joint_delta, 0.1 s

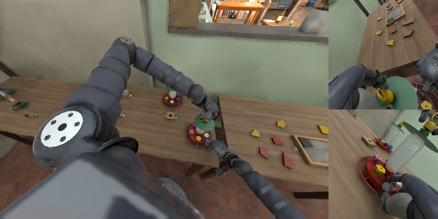R joints 39 34 -81 89 53 -14 -6, 470 -7 808, 15 27 -95, 46 83 31, 0, tips 33 78 94, 28 109 121, 5 40 64, -10 38 58, -22 37 54. L joints 96 42 -117 113 54 -39 53, 509 96 1003, 0 0 -100, -79 61 0, 30, tips 15 -24 124, 24 -70 125, 6 -70 125, -10 -40 66, -21 -39 60. Torso joints 803. Base. Head 41 52. Camera 104 50 1507, 47 41 -79, 66 -75 0

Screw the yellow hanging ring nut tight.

R500493498489493475503500t500500500i498484504m500500500r500500500l501500501 L453468558528396306766501t500500500i500501501r500500500l500500500 T498 B500500500 E499500
